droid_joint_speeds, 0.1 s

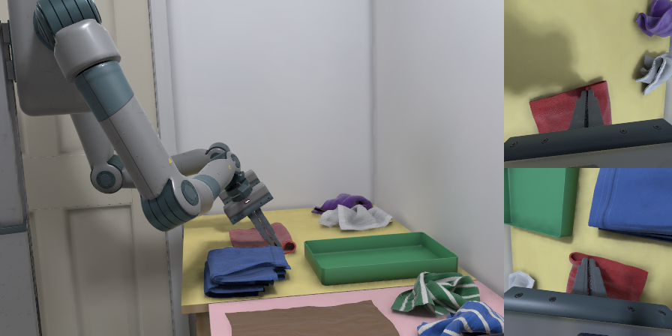R joints 21 16 -55 99 -1 -86 -22, 564 -93 786, 48 -11 -87, -84 20 -50, 4. L joints 10 7 -23 96 5 -74 -79, 609 120 783, 48 -11 -87, 85 -19 49, 3. Torso joints 867. Base. Camera 7 -1509 1267, 33 93 -17, 94 -34 -5

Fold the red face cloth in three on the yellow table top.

[0.00, 0.00, 0.00, 0.00, 0.00, 0.00, 0.00, 0.96, 0.02, -0.01, 0.00, -0.04, 0.00, 0.02, 0.00, 1.00, 0.000, 0.000, 0.000, 0.00]
